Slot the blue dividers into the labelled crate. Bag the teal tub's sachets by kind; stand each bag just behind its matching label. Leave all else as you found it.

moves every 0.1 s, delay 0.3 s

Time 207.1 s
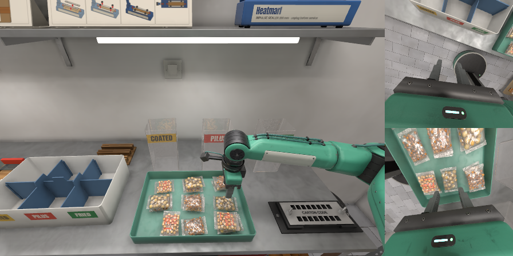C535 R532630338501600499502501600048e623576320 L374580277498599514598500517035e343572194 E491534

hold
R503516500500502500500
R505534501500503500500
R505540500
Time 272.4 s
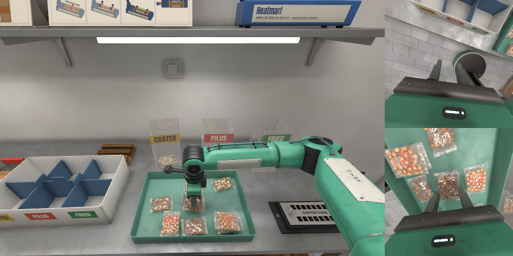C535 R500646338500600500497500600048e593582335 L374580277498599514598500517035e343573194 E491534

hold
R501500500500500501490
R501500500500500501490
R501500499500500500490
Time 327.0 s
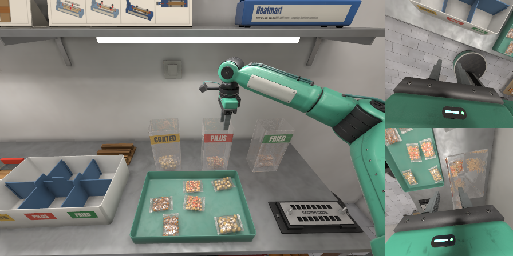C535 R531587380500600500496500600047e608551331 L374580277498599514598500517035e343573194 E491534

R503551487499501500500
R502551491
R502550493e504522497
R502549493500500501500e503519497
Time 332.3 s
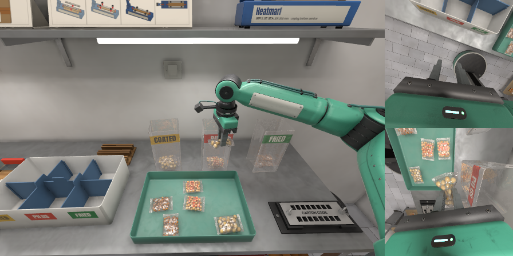C535 R525593366500600500479500598019e611555329 L374580277498599514598500517035e343573194 E491534

R454498523500502500500e450495517
R454501523501502500500
R454501523501502500500
R454501524501502501500
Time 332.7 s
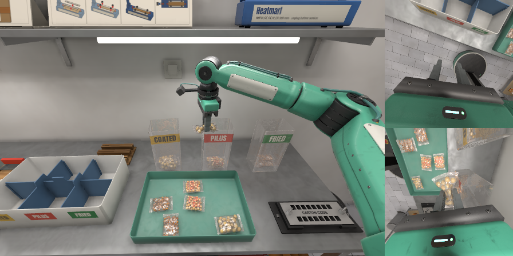C535 R509584374500600499482501598019e595548336 L374580277498599514598500517035e343573194 E491534

R454502524501502501500
R454502524
R454502523501501500500e436495498
R459502521501502500500
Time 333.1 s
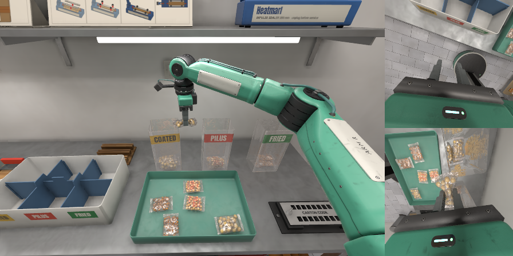C535 R488585384500600499485501599019e572547341 L374580277498599514598500517035e343573194 E491534

R468500517
R481500510
R493500504
hold
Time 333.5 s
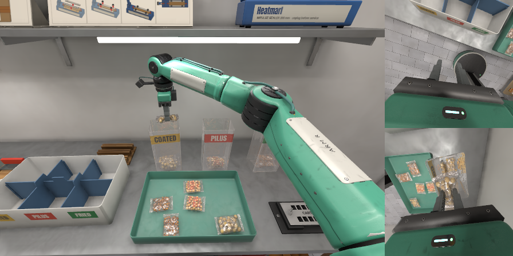C535 R470586393501600499487501599019e547546340 L374580276498599514598500517035e344573194 E491534

hold
hold
R504507499
R507517499500498500500
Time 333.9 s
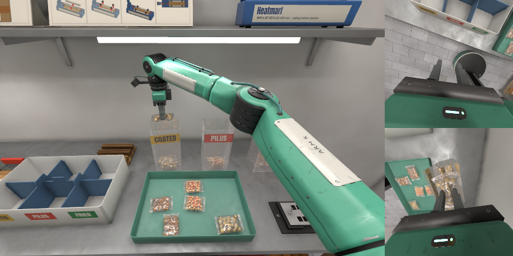C535 R466586395500600500487500599019e538546338 L374580276498599514598500517035e343572194 E491534

R507528500
R504535499
R501538498
R501535498e501516501
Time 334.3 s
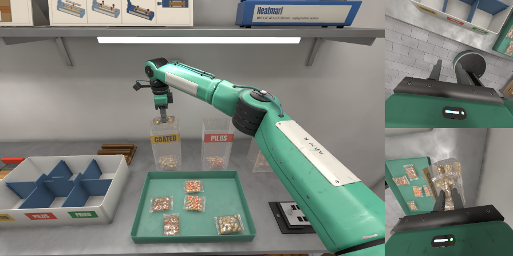C535 R467591396500600500486500599019e540548339 L374580277498599514598500517035e343573194 E491534

R501527499e499512500
R502517499500500501529
R502508499
hold
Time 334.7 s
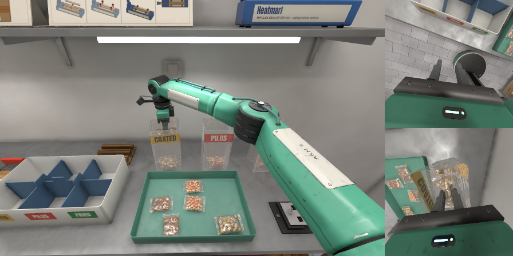C535 R467607395501600500486500599019e542556340 L374580276498599514598500517035e343572194 E491534

hold
hold
hold
R501496499
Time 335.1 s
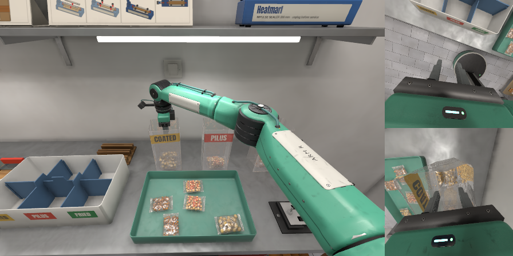C535 R468610396500600500486500599048e543558340 L374580276498599514598500517035e343572194 E491534

R501480499
R501461499
R502452497
R505453494
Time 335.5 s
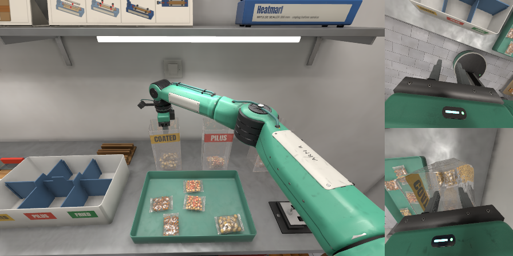C535 R467609396500600500486500599048e543558340 L374580276498599514598500517035e343572194 E491534

R516465482501501500500e522480502
R527479469500502500500
R535491461500502500500
R536499458500502500500
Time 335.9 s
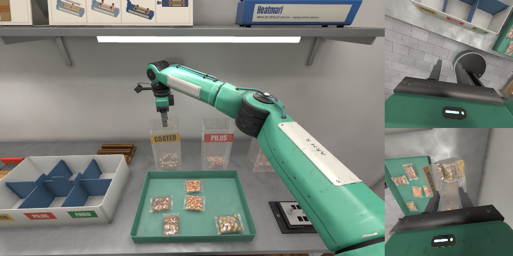C535 R469590394500600500486500599048e543550340 L374580276498599514598500517035e344572195 E491534

R534508457499502500500
R531518459499503500500e545511497
R525531468499503500500e535516497
R520542476499502500500e525523498
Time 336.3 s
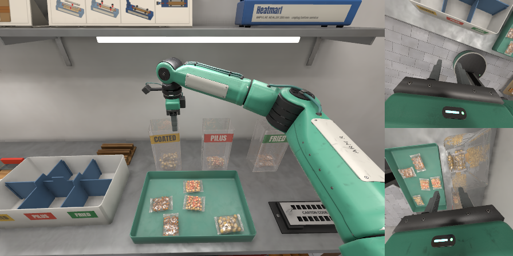C535 R482587378500600501489499599048e564547341 L374580277498599514598500517035e343572194 E491534

R515550482499502500500e519528498
R512552485499502500500e514526498
R511552486499502500500e513525497
R511550486500502500500
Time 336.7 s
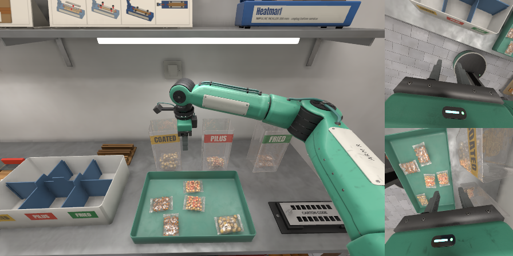C535 R492602366500600501492499600048e580555341 L374581277498599514598500517035e343573194 E491534

R510544488500502500500
R508536490
R505523493
R503510497
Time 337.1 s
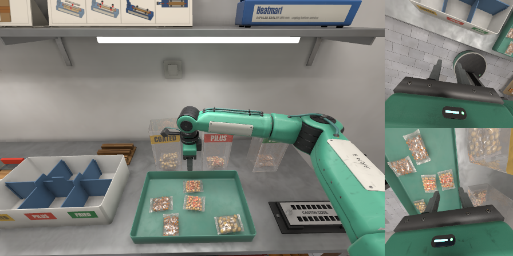C535 R496624361500600500496500600048e586565339 L374580277498599514598500517035e343573194 E491534

R502502499
hold
hold
R504517499500499500500
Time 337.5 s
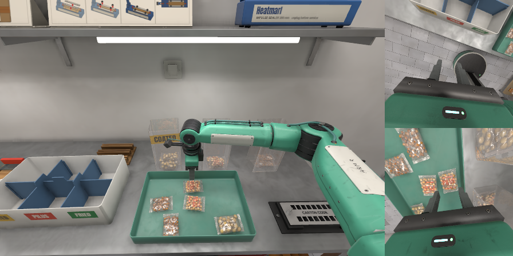C535 R498633359500600500496500600048e589571338 L374580277498599514598500517035e343573194 E491534

R507535499500498500500
R507542498500498500500e501519497
R503537499e498516498
R501534499e496517498
R500529499e496516498
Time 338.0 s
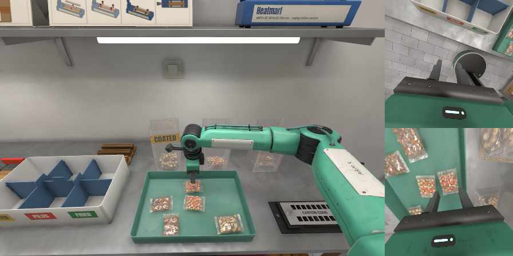C535 R499640359500600500495500600048e589575338 L374580277498599514598500517035e343573194 E491534

R501517499e497509499
R501506499
hold
hold
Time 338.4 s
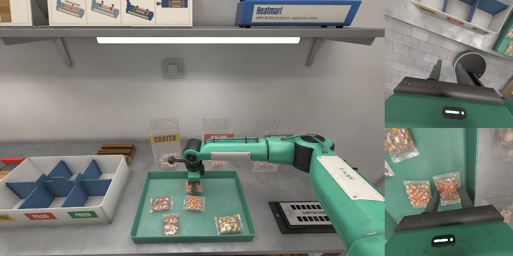C535 R500655359500600500494500600048e588582337 L374580277498599514598500517035e343573194 E491534

R501500499500500500490
R501500499500500500490
R501500499500500500490
R501500499500500500490
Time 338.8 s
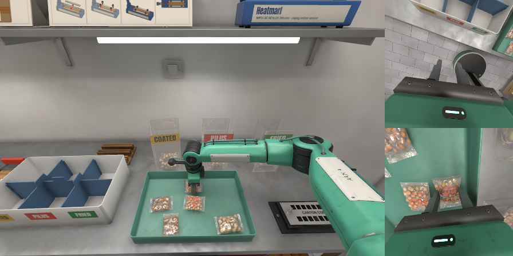C535 R500657359500600500494500600048e588582337 L374580277498599514598500517035e343573195 E491534

R501500499500500500490
hold
hold
R501500499500500500490
hold
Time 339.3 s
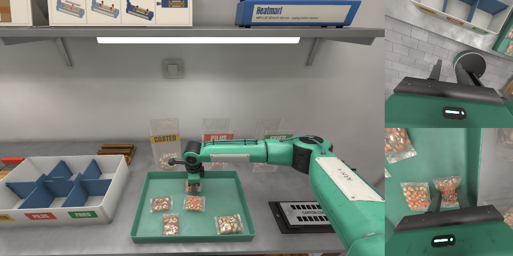C535 R500657359500600500494500600038e588582337 L374580277498599514598500517035e343573194 E491534

hold
hold
hold
hold
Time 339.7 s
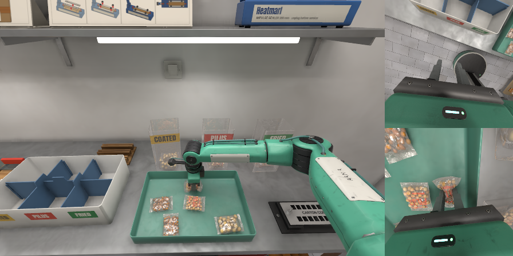C535 R500657359500600500494500600020e588582337 L374580277498599514598500517035e343573194 E491534

hold
R501498499
R501486499
R501472499
R501462500
R503458502
R505452505e505475502
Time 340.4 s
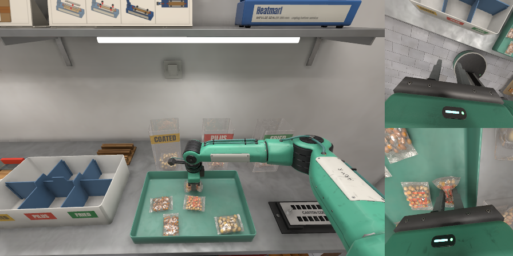C535 R500655359501600500494500600020e588581337 L374580277498599514598500517035e343573194 E491534

R507448507e507473501
R508446508e504473501
R508447509e505473500
R508446510
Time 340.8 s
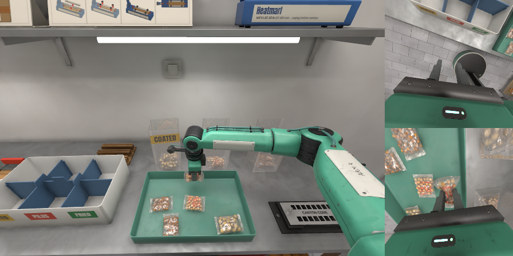C535 R501637360500600500494500600020e591573337 L374580277498599514598500517035e343573194 E491534

R508446509500501500500
R508446509
R509447510
R514451516e500476498
